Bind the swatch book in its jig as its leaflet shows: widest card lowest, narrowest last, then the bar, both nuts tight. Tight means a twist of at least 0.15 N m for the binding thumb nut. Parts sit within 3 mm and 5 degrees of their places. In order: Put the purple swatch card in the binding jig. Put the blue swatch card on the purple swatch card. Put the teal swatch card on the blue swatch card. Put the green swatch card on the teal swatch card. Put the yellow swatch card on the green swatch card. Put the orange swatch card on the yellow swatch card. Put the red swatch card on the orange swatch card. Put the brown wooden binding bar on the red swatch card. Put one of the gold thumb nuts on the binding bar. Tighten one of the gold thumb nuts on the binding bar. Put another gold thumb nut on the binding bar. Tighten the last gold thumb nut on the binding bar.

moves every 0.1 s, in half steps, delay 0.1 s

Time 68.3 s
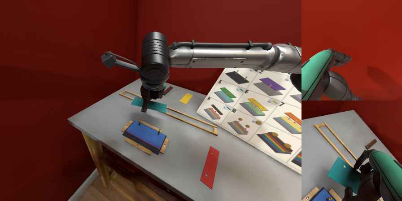C535 R502558321499600501521499598028t516518607i516577608m506545563r490543556l478541551e584502289 L403494238515557581599491488096t515512623i521394624m504394625r487393622l472396602e405525138 E480514

R496524428498534498500e458486510
R497526448496522498500
R498522468
R497514482498504498500
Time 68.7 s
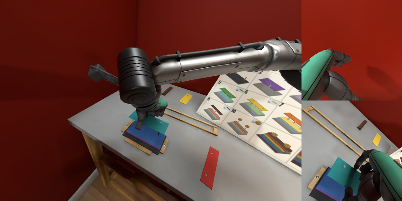C535 R503563308500600501542499591028t516518607i516577608m506545563r490543556l478541551e576499291 L403494238515557581599491488096t515512623i521394624m504394625r487393622l472396602e405525138 E480514

R498506492
hold
hold
R500504500498498498500
R500510500
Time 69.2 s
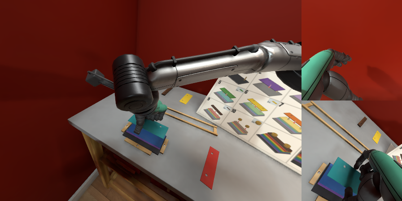C535 R502564307500600500542500591028t516518607i516577608m506545563r490543556l478541551e575499291 L403494238515557581599491488096t515512623i521394624m504394625r487393622l472396602e405525138 E480514

R498512500
R498510500
R500508500
R502508500
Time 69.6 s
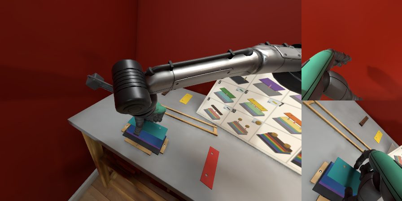C535 R502566307501600500542500591028t516518607i516577608m506545563r490543556l478541551e574500292 L403494238515557581599491488096t515512623i521394624m504394625r487393622l472396602e405526138 E480514

R502506500
R502504500
R500502500t498506498r500501500
R498502500
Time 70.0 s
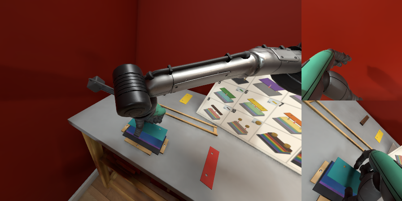C535 R502568307501600500542500591028t516518607i516577608m506545563r490543556l478541551e574501292 L403494238515557581599491488096t515512623i521394624m504394625r487393622l472396602e405525138 E480514

hold
R498502498
hold
R502502498
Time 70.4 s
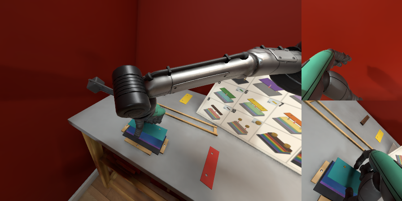C535 R502568307501600500542500591028t515518607i516577608m506545563r490543556l478541551e574501293 L403494238515557581599491488096t515512623i521394624m504394625r487393622l472396602e405526138 E480514

hold
hold
R500500500
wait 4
R500502500
hold
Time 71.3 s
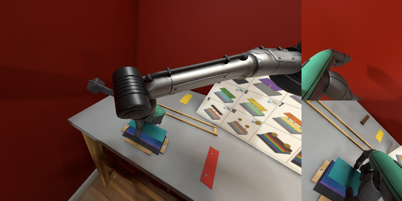C535 R502569307501600500542500591028t515518607i516577608m506545563r490543556l478541551e574501293 L403494238515557581599491488096t515512623i521394624m504394625r487393622l472396602e405525138 E480514

Rt500506498
hold
hold
R500496500500500494500
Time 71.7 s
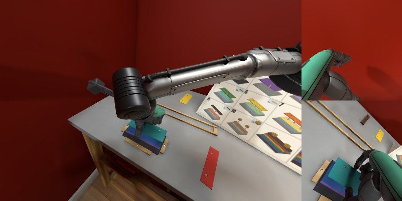C535 R502569307501600500542500591028t515518607i516577608m506545563r490543556l478541551e574501293 L403494238515557581599491488096t515512623i521394624m504394625r487393622l472396602e405526138 E480514

R500492500498500492500
R498490502495502490500
R498492502495502490500
hold
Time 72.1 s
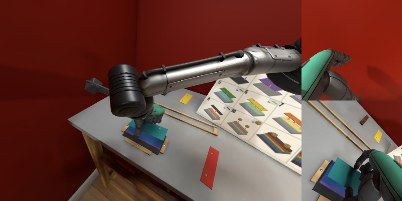C535 R502568307506600498542499591028t515518607i516577608m506545563r490543556l478541551e571500293 L403494238515557581599491488096t515512623i521394624m504394625r487393622l472396602e405525138 E480514

hold
R502502500
R502504500
R500504502
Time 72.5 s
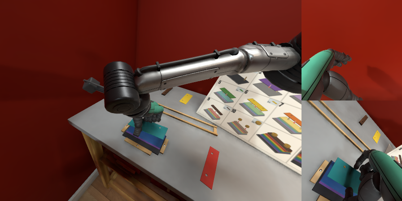C535 R502568307509600497542499591028t515518607i516577608m506545563r490543556l478541551e570500293 L403494238515557581599491488096t515512623i521394624m504394625r487393622l472396602e405525138 E480514

R498502502
R498500500
R498500496
R500502496
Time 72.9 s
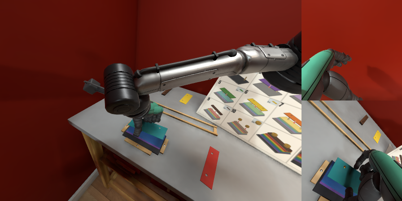C535 R502568307509600497542499591028t515518607i516577608m506545563r490543556l478541551e570500293 L403494238515557581599491488096t515512623i521394624m504394625r487393622l472396602e405525138 E480514

R502502498
hold
R500500500
hold
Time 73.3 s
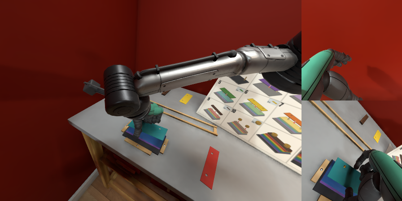C535 R502569307509600497542499591028t515518607i516577608m506545563r490543556l478541551e570501294 L403494238515557581599491488096t515512623i521394624m504394625r487393622l472396602e405525138 E480514

R500500500
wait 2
R500498500502502504500
R502494500504502508500e514494493
R502492500505502512500
R502492498505500510500t501506499
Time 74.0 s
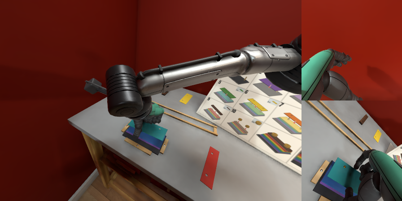C535 R502568307505600499543499590028t515518607i516577608m506545563r490543556l478541551e571500293 L403494238515557581599491488096t515512623i521394624m504394625r487393622l472396602e405525138 E480514

R500496498504500506500
hold
R502502502
hold
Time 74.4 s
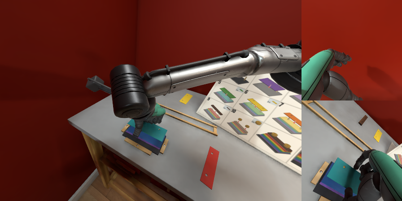C535 R502567307501600501544499590028t516517607i516576608m506545563r490543556l478541551e573500292 L403494238515557581599491488096t515512623i521394624m504394625r487393622l472396602e405525138 E480514

R500504500
R498502500
R498502500
R498500498
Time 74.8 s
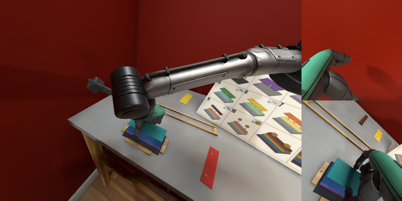C535 R502568307501600501544499590028t516517607i516576608m506545563r490543556l478541551e573500293 L403494238515557581599491488096t515512623i521394624m504394625r487393622l472396602e405525138 E480514

R500500496
R502500496
R502502500
hold
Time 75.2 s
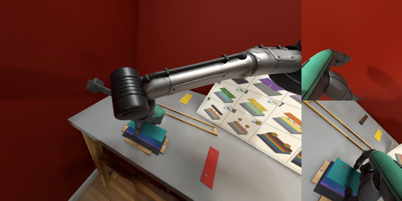C535 R502568306501600501544499590028t516517607i516576608m506545563r490543556l478541551e573500293 L403494238515557581599491488096t515512623i521394624m504394625r487393622l472396602e405525138 E480514

hold
hold
R500496500500500504500
R502494500500498506500
R502492500502496508500
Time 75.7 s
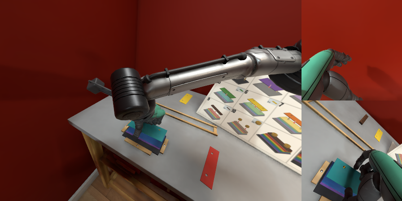C535 R502569307500600501544499590028t516517607i516576608m506545563r490543556l478541551e573501293 L403494238515557581599491488096t515512623i521394624m504394625r487393622l472396602e405525138 E480514

R502492500502496508500
hold
R500500500
R502504500
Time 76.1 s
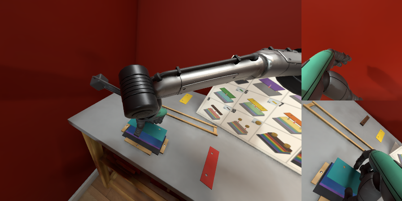C535 R502567307495600502542500591028t516517607i516576608m506545563r490543556l478541551e577501292 L403494238515557581599491488096t515512623i521394624m504394625r487393622l472396602e405526138 E480514

R502504500
R500504502
R498502502
R498500498
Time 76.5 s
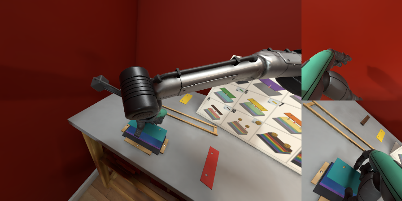C535 R502568307495600502542501591028t516517607i516576608m506545563r490543556l478541551e577502292 L403494238515557581599491488096t515512623i521394624m504394625r487393622l472396602e405526138 E480514

R498500496
R500502496
R502502498
hold
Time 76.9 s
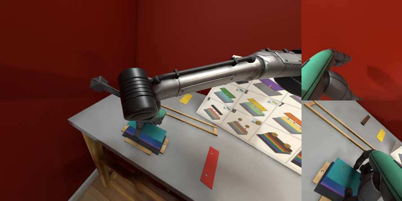C535 R502568307495600502542500591028t516517607i516576608m506545563r490543556l478541551e576502292 L403494238515557581599491488096t515512623i521394624m504394625r487393622l472396602e405525138 E480514

R502500502
R500500502
hold
hold
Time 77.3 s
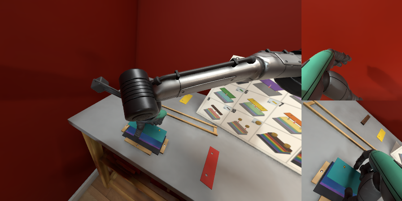C535 R502569307495600502542501591028t516517607i516576608m506545563r490543556l478541551e577502292 L403494238515557581599491488096t515512623i521394624m504394625r487393622l472396602e405525138 E480514

hold
R502500498
R502502498
R502504500
hold
R500502502
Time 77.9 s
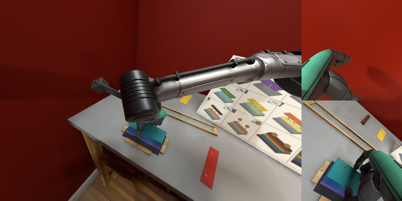C535 R502569307495600502542500591028t516517607i516576608m506545563r490543556l478541551e577502292 L403494238515557581599491488096t515512623i521394624m504394625r487393622l472396602e405525138 E480514

R498502502
R496502500
R496502496
R500502496
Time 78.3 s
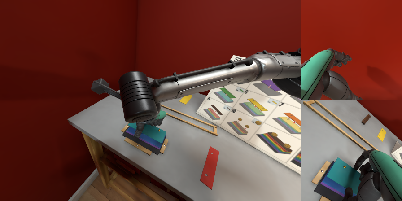C535 R502570307495600502542501591028t516517607i516576608m506545563r490543556l478541551e576502293 L403494238515557581599491488096t515512623i521394624m504394625r487393622l472396602e405526138 E480514

R504504496
R504506500
R502506502
R500510502t499507498
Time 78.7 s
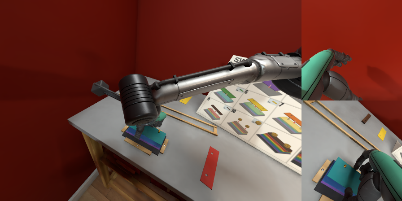C535 R502571307495600502542500591028t516517607i516576608m506545563r490543556l478541551e576503293 L403494238515557581599491488096t515512623i521394624m504394625r487393622l472396602e405525138 E480514

R498514500e494500502
R498514500e492496500
R500508500t499505499i501494498e496498500
Rt500502500i500498500
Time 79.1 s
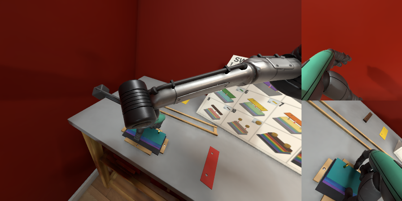C535 R502573307495600501542501591028t516517607i516576608m506545563r490543556l478541551e575503293 L403494238515557581599491488096t515512623i521394624m504394625r487393622l472396602e405525138 E480514

R502496500t500499500i500501500
R500492500i500502500
R500486500t500498500i500503500
R500476500t499496503i499504503m500499504r500499502l500499502
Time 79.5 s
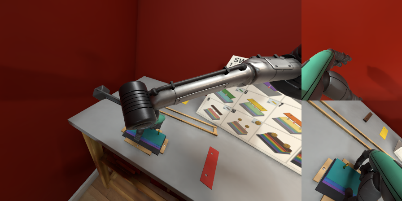C535 R502573307495600502542501591029t516517607i516577608m506545563r490543556l478541551e575503293 L403494238515557581599491488096t515512623i521394624m504394625r487393622l472396602e405526138 E480514

R502462500t500499500i500500499m500499506r500498506l500498505
R508438506500490500500i500499499m500500507r500499504l500499504
R515416515500476500500m500500506r500497504
R523412521500460500500m500500505r500498504l501500502
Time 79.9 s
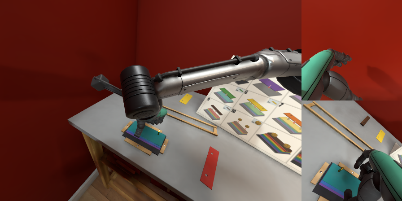C535 R503565307495600502539500592031t515515608i516579608m506544568r490541561l478540555e579501291 L403494238515557581599490488096t515512623i521394624m504394625r487393622l472396602e405526138 E480514

R529420527500448498500m500500504
R532428528500442498500e576536466
R532432530500442500500r500501502l500500502e570544468
R536438532500442500500e561552473
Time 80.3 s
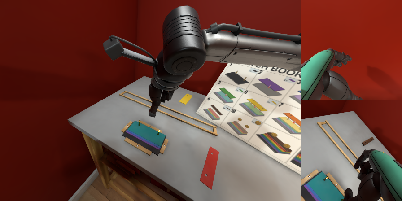C535 R508548313496600500506500600031t516515607i516578608m506544574r490539564l479540557e594504285 L403494238515557581599491488096t515512623i521394624m504394625r487393622l472396602e405526138 E480514

R540440536500442498500
R544446540502442498500l501500501
R546448544502442500500
R550462545502448500500
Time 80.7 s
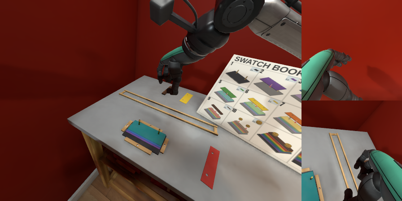C535 R516534320497600498464500593031t516515607i516578608m506544574r490540566l478540559e606513279 L403493238515557581599491488096t515512623i521394624m504394625r487393622l472396602e405525138 E480514

R548476546502456500500
R538492534500472500500
R525502523500486500500
R513504509
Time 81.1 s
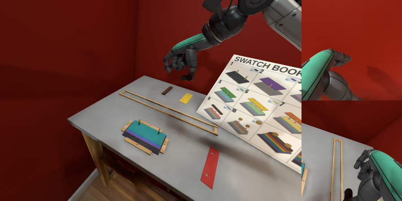C535 R525529330498600498437500578031t516515607i516578608m506544574r490540566l479540559e609517277 L403493238515557581599491488096t515512623i521394624m504394625r487393622l472396602e405525138 E480514

hold
hold
hold
B500500499
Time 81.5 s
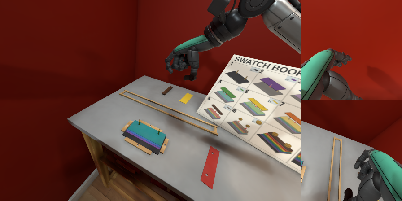C535 R526529331498600498436500577031t516515607i516578608m506544574r490540566l479540559e610518276 L403493238515557581599491488096t515512623i521394624m504394625r487393622l472396602e405525138 E480514

B500499493
B501498480
B501496465
B501494452
